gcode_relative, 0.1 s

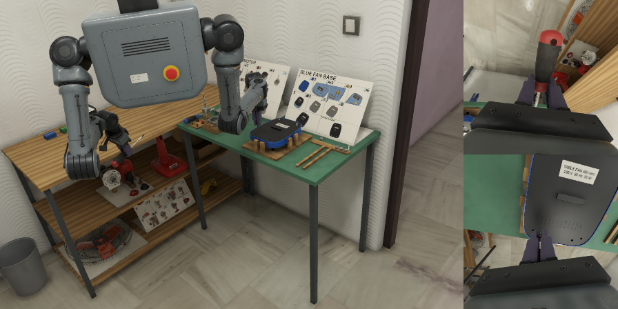R 409 -386 131, 0 -1 -100, -54 -84 1, 8. L 311 224 144, 37 -11 -92, 67 72 18, 27. Base. Camera -1210 -113 933, 86 -7 -51, -14 -98 -11

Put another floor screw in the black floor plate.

T1 G91 G1 X1.3 Y5.3 Z-2.6 A-0.2 B0.0 C4.0 S0.0
T2 G91 G1 X0.0 Y0.0 Z0.0 A0.0 B0.0 C0.0 S0.0
